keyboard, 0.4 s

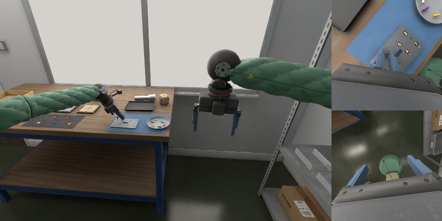R 159 319 464, 0 100 0, 98 0 -19, 110. L -266 519 883, 45 87 19, 38 0 -92, 13. Camera 549, 0 47 88, 100 0 0

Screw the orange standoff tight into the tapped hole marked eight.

R> a2 w1 L> a5 f1 s2 q30
